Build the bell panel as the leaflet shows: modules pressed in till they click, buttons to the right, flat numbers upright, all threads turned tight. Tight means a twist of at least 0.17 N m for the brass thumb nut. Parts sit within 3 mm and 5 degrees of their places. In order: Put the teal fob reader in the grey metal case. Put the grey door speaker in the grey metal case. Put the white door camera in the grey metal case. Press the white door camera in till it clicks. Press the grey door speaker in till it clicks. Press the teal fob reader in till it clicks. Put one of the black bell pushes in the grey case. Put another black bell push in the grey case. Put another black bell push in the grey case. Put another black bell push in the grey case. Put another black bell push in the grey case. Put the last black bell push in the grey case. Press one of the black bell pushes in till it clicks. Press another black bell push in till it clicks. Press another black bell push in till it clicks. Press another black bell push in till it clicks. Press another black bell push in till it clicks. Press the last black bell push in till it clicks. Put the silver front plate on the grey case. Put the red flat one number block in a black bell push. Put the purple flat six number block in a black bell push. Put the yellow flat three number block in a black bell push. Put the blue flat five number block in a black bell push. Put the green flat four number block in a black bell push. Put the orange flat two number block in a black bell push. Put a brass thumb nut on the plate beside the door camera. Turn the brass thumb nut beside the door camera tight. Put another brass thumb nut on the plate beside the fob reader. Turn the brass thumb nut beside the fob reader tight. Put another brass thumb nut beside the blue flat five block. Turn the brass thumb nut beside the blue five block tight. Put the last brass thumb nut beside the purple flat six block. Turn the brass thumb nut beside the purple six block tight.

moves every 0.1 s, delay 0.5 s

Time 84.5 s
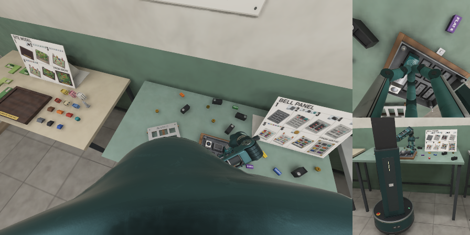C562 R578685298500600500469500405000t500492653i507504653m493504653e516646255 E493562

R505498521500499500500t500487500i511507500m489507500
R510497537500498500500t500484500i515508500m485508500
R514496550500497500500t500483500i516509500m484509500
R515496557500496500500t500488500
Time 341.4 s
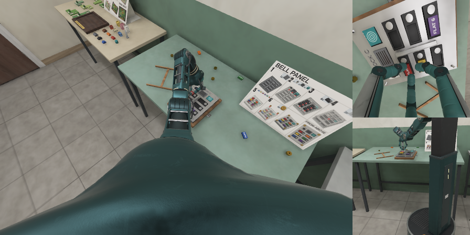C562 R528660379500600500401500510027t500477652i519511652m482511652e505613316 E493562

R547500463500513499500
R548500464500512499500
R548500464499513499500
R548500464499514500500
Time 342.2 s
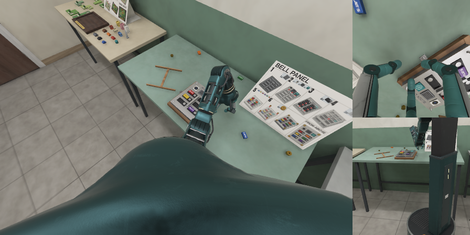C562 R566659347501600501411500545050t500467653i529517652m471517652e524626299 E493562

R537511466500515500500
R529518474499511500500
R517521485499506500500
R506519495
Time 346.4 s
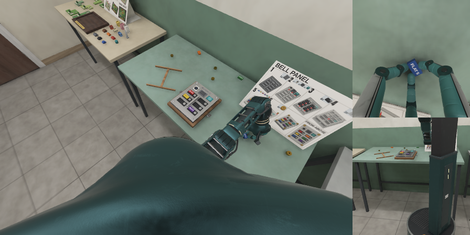C562 R603678316500600500438500579023t500484653i523513653m486508653e543624286 E493562

hold
R500489500
R499476501500501500500
R496462503500502499500
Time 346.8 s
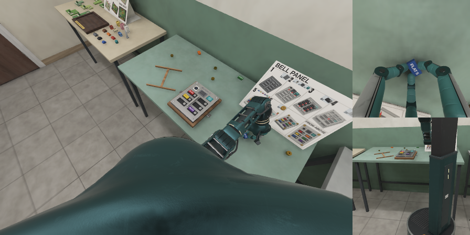C562 R603678316500600500438500579022t500483652i521512654m486508653e543624286 E493562

R489456506502501497500
R473467516506497493500
R459485526511494489500
R456498533520500488500
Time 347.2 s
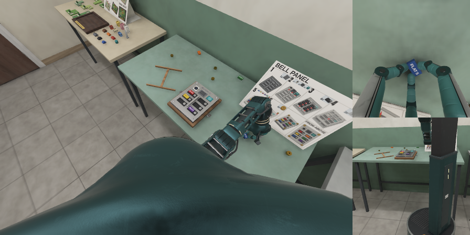C562 R603677316500600500438500579022t500484652i521512653m486508653e543624286 E493562

R461501536529509489500
R469501536534517495500
R474501534536522501500
R476501531535525507500
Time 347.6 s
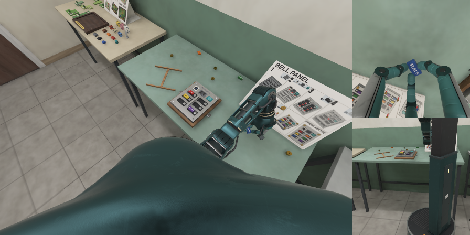C562 R598661319505600504438500579022t500484652i521512653m486508653e540626287 E493562

R476502528533527512500
R477501525530529516500
R478499523528530519500
R479498520525530521500
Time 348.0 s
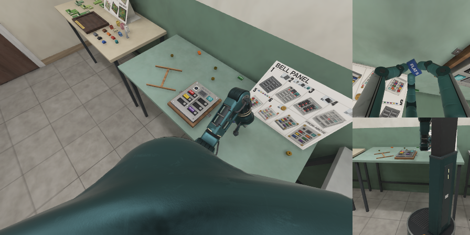C562 R583661334523590537445480581022t500484652i521512653m486508653e525637281 E493562

R480498516523531524500
R479499513519531527500
R477501510515531530500
R475503507510531532500
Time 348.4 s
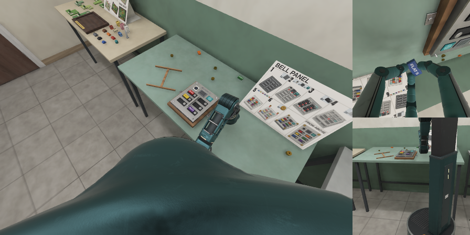C562 R573660347532569565483437576022t500484652i521512653m486508653e519641276 E493562

R472505505506530533500
R469505505502529534500
R467504504499528534500
R464502503494527534500
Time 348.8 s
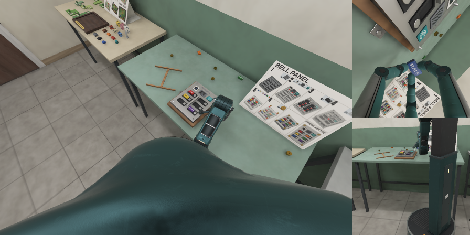C562 R565659354542559569535419547022t500484652i521512653m486508653e516642274 E493562

R460501503490525533500
R458498505485523532500
R455496508481520529500
R452492516479513522500
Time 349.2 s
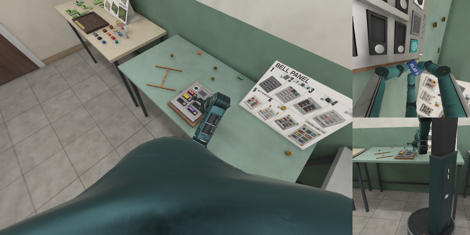C562 R553661357540572557582444513022t500484652i521512653m486508653e515641276 E493562

R450490524480505514500
R451493525485499507500
R456500521490497501500
R469507514494500499500
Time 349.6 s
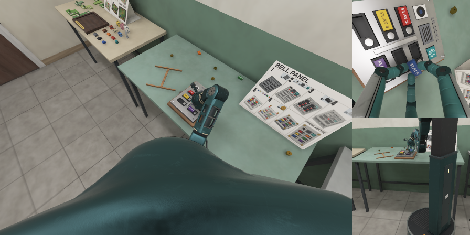C562 R536662358518592535598487483022t500484652i521512653m486508653e517638283 E493562

R482510509496504499500
R493508504
R499503501
hold
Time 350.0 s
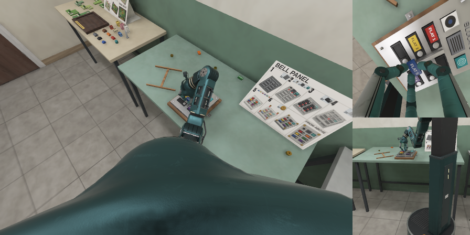C562 R515659365499600507597503474022t500484652i521512653m486508653e515628299 E493562

hold
R500500500
hold
hold
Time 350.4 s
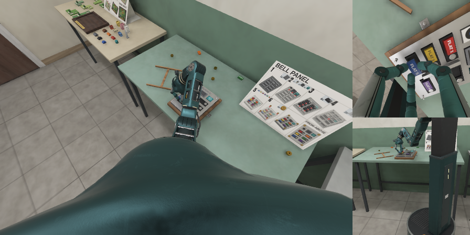C562 R506662370500600499596500472022t500484652i521512653m486508653e510626304 E493562

R500505500501500500500
R500509500502500501500
R500510499
R500509499
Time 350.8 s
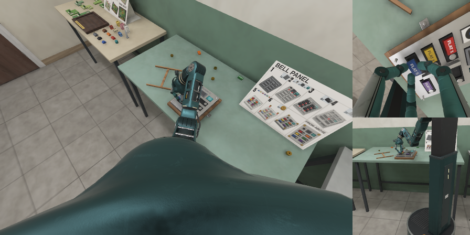C562 R506663370500600500596500472022t500484652i521512653m486508653e510626303 E493562

R500507500
R500506500
hold
hold
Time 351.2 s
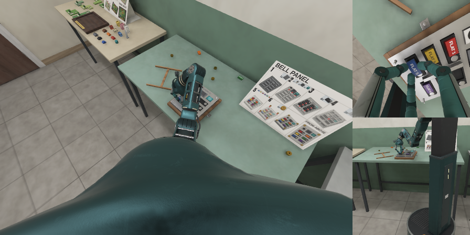C562 R506665370499600502596501472022t500484652i521512653m486508653e510627302 E493562

Rt500501500i499499499m501499500
Ri498499498m502499499
Rt500502500i496498497
Ri493496496
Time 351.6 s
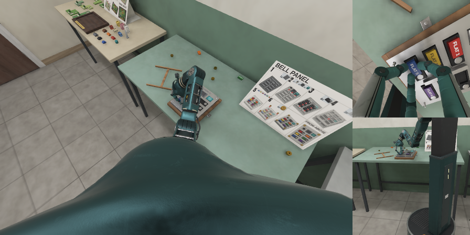C562 R506668370499600502596501472022t500484652i521512653m486508653e510628301 E493562

R500501501i491495496m502499499
Rt500502499i489494496
hold
Rt500495500i508505500m498501500
Rt500491500i511507500m497502501
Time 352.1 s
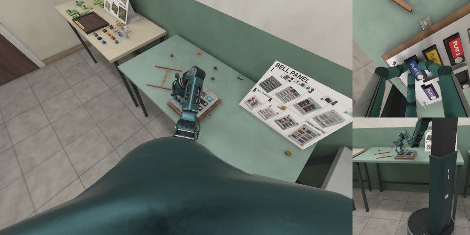C562 R506668369499600502596501472023t500484653i523513653m486508652e510628301 E493562

Rt500489500i511506499m496503501
Rt500494500m495503501
Rt500502500i499500500
Rt500506500i497498501m495503502
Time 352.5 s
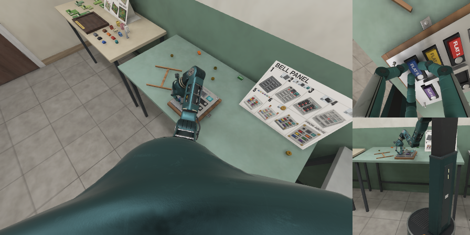C562 R506668370499600502596501472022t500484653i522513652m486508652e510628302 E493562

Ri496498501m496502503
Rt500503500m497502503
Rm499501503
Rm499500503
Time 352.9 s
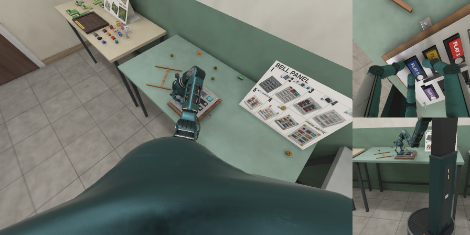C562 R506668370499600502596501472038t500474653i533519652m485509652e510628301 E493562

Rm500500502
hold
Rm499501499
Rm498501498
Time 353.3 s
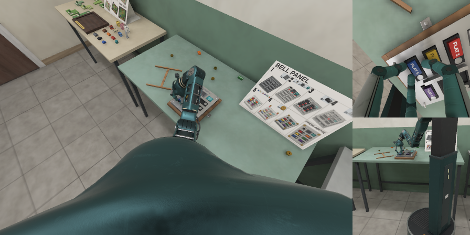C562 R506668370499600502596501472032t500480653i530517652m484510653e510628302 E493562

R500501500m497502498
R499497500m498501497
R499490500m499500499
R496483500500499500500t500501500i501500500m501499501
